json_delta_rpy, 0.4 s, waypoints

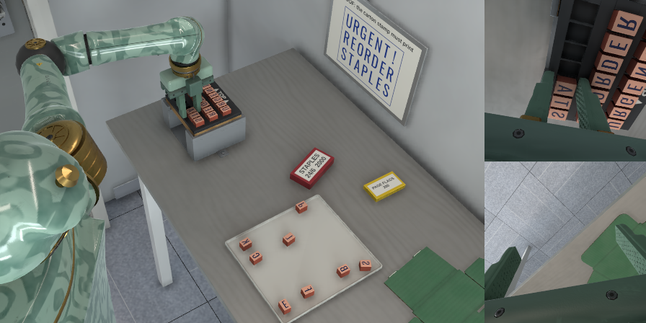R 467 -227 262, 0 0 -100, 0 100 0, 110. L 226 640 107, 1 0 -100, 84 54 1, 27. Base. Camera 365 -373 1066, -1 66 -75, 100 2 0

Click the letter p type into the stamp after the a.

{"right": {"position": {"x": 0.2, "y": -0.2, "z": -0.2}}, "left": {"position": {"x": 14.7, "y": -11.2, "z": 26.2}}, "base": {"forward": 0.1, "left": 0.1, "turn_left": 0.0}}
